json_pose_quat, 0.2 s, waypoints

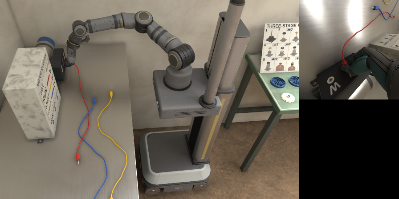R 630 -144 57, 59 -39 -71, -2 87 -50, 0, tips 19 31 104, 13 50 105, 5 38 52. Base. Camera 357 981 943, -11 -68 -73, -99 12 4
{"arm": {"position": [0.630, -0.144, 0.057], "rotation": [0.294, -0.090, 0.920, -0.242], "gripper": 0.000, "thumb": [0.019, 0.031, 0.104], "index": [0.013, 0.050, 0.105], "middle": [0.005, 0.038, 0.052]}, "base": [0.000, 0.000, 0.000]}

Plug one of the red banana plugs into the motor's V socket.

{"arm": {"position": [0.632, -0.147, 0.058], "rotation": [0.298, -0.087, 0.919, -0.245], "thumb": [0.019, 0.066, 0.083], "index": [0.021, 0.015, 0.083], "middle": [0.005, 0.038, 0.053]}}
